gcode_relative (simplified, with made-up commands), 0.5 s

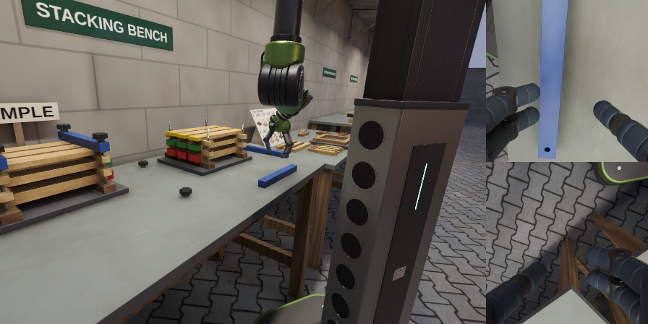R 294 -476 257, 0 0 -100, 9 100 0, 34, tips 0 -26 146, 12 25 147, -12 25 147. L 355 45 107, 2 1 -100, 88 47 2, 47, tips 0 32 146, 12 -32 146, -12 -32 146. Base. Camera -494 616 354, 86 -42 -28, -43 -90 4

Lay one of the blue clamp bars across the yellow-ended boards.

T1 G91 G1 X-0.1 Y-0.1 Z0.0 A0.0 B0.0 C0.0 S34.5
T2 G91 G1 X-6.5 Y-4.2 Z-31.5 A-0.4 B0.0 C0.5 S47.1
